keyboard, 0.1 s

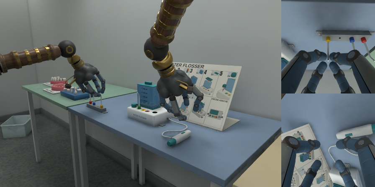R 172 252 795, 43 85 31, -86 27 44, 60, tips 0 -40 179, 40 0 179, 0 40 179, -40 0 178. L -232 249 1116, 40 83 39, -91 40 9, 16, tips 0 18 179, 18 0 179, 0 -17 179, -17 0 179. Base. Camera 365, 0 23 97, 100 1 0

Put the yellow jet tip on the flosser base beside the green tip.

R> x1 L> d2 f3 w1 x1
